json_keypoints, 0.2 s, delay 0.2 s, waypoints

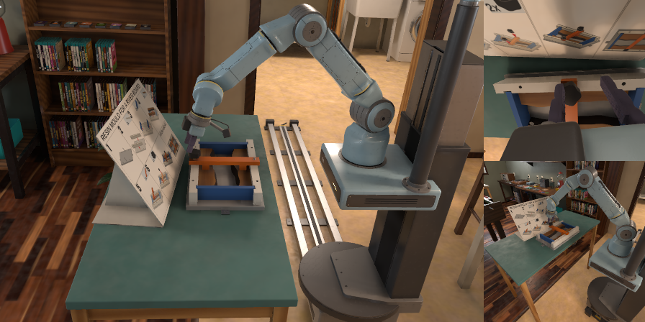R 657 133 912, 30 5 -95, 14 -99 -1, 50. Base. Camera 598 1338 1555, -7 -87 -49, -100 6 5
{"arm": {"points": [621.8, 127.0, 1026.0, 652.4, 168.0, 912.0, 662.4, 98.5, 911.3]}, "base": [0.0, 0.0, 0.000]}

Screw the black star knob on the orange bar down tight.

{"arm": {"points": [612.1, 109.2, 1016.6, 642.0, 148.8, 901.8, 650.5, 79.0, 901.5]}, "base": [0.0, -0.6, 0.000]}
